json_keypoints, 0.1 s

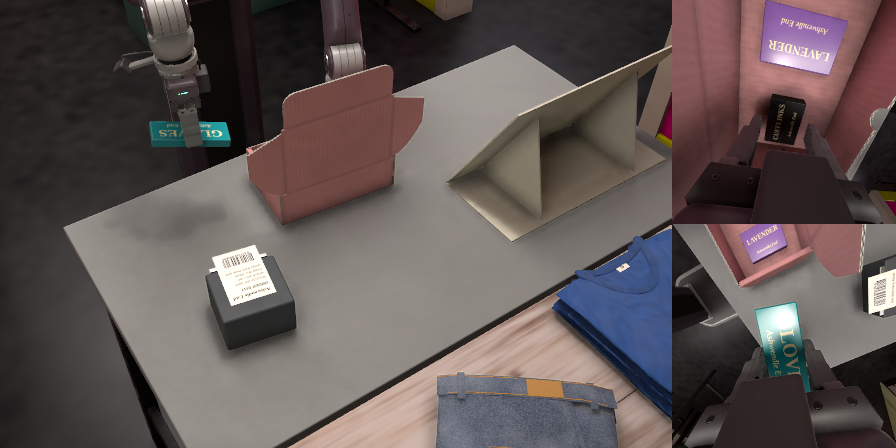R 463 -228 202, 1 3 -100, 97 -22 0, 54. L 495 59 45, -1 0 -100, -100 0 1, 62. Base. Camera 1527 -492 1029, -63 32 -71, 47 88 -1
{"right": {"points": [462.0, -231.6, 322.2, 426.9, -219.9, 202.2, 498.9, -236.5, 202.3]}, "left": {"points": [495.8, 58.5, 165.2, 453.8, 58.5, 45.5, 535.8, 58.6, 44.8]}, "base": [0.0, 0.0, 0.000]}

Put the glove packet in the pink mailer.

{"right": {"points": [470.6, -176.8, 300.2, 436.2, -160.4, 180.9, 507.0, -172.2, 180.4]}, "left": {"points": [495.5, 60.9, 217.3, 453.1, 60.6, 97.7, 535.1, 61.4, 96.8]}, "base": [0.1, -0.1, 0.000]}
